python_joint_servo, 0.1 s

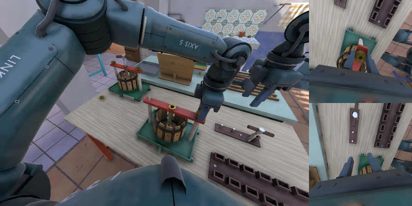R joints 126 58 -113 104 -71 94 -48, 433 -298 270, 0 -1 -100, -100 0 0, 44. L joints 119 -10 -108 79 -57 75 158, 383 -130 220, 0 0 -100, -98 21 0, 32. Torso joints 336. Base. Head 7 43. Camera 112 10 509, 73 9 -68, 12 -99 0
right.servo_j([2.205, 1.011, -1.976, 1.808, -1.233, 1.648, -0.830])
right.gripper.move(0.044)
left.servo_j([2.082, -0.174, -1.880, 1.387, -0.987, 1.318, 2.763])
left.gripper.move(0.032)
torso.move(0.336)
base.move(0.000, 0.000, 0.000)
head.move(0.123, 0.749)

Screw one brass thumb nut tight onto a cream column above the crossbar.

right.servo_j([2.205, 1.009, -1.976, 1.807, -1.232, 1.648, -0.829])
left.servo_j([2.077, -0.169, -1.887, 1.396, -0.989, 1.316, 2.761])
left.gripper.move(0.000)
